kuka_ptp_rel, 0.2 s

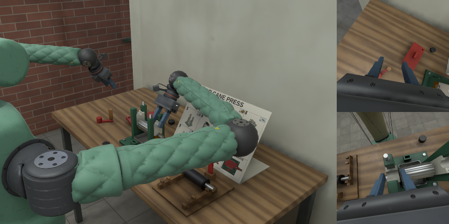R joints 89 33 -87 93 -55 100 -101, 714 -52 141, -57 15 -81, 25 97 0, 42. L joints 117 61 -114 115 -107 63 56, 812 331 205, 57 -3 -82, -5 -100 0, 50. Torso joints 568. Base. Camera -270 -845 784, 73 54 -42, 60 -80 0

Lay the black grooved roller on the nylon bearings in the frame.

R: PTP_REL {A1 0.82, A2 -0.36, A3 0.66, A4 -1.46, A5 0.67, A6 1.49, A7 -0.26}
